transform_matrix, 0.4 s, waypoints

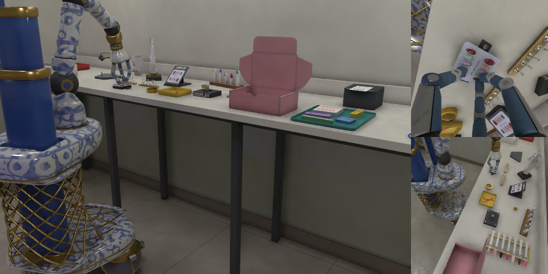R 481 -56 845, 18 -8 -98, 90 -39 20, 19, tips 0 -35 147, 7 4 147, -7 4 147. Base. Camera -1297 -922 1153, 92 24 -30, 24 -97 -1
matrix: 0.402 0.897 0.184 0.481 0.916 -0.393 -0.083 -0.056 -0.002 0.202 -0.979 0.845; gripper: 0.019; thumb: 0.000 -0.035 0.147; index: 0.007 0.004 0.147; middle: -0.007 0.004 0.147
base: 0.000 0.000 0.000

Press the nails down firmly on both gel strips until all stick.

matrix: 0.402 0.897 0.185 0.489 0.916 -0.393 -0.083 -0.048 -0.002 0.203 -0.979 0.842; gripper: 0.018
